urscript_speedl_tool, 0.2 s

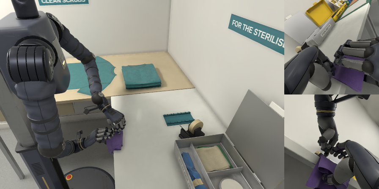R -178 761 719, 95 31 9, 31 -95 3, 62, tips 15 8 124, 21 85 125, 4 86 126, -13 86 122, -28 87 110. L -136 745 739, 26 94 -22, -71 34 61, 0, tips 21 -44 81, 17 -49 125, 6 -44 74, -10 -40 67, -22 -39 60. Base. Camera 1611, -1 56 83, 100 1 0

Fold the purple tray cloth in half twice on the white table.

speedl(in_tool([-0.002, 0.017, -0.019, 0.00, 0.00, 0.00]), a=5) # right
rq_move(90) # right
set_thumb([0.000, 0.000, 0.000]) # right
set_index([0.000, 0.000, 0.000]) # right
set_middle([0.000, 0.000, 0.000]) # right
set_ring([0.000, 0.000, 0.000]) # right
set_little([0.000, 0.000, 0.000]) # right
speedl(in_tool([0.000, 0.000, 0.000, 0.00, 0.00, 0.00]), a=5) # left
rq_move(255) # left
set_thumb([0.000, 0.000, 0.000]) # left
set_index([0.000, 0.000, 0.000]) # left
set_middle([0.000, 0.000, 0.000]) # left
set_ring([0.000, 0.000, 0.000]) # left
set_little([0.000, 0.000, 0.000]) # left
set_base([0.000, 0.000, 0.00])
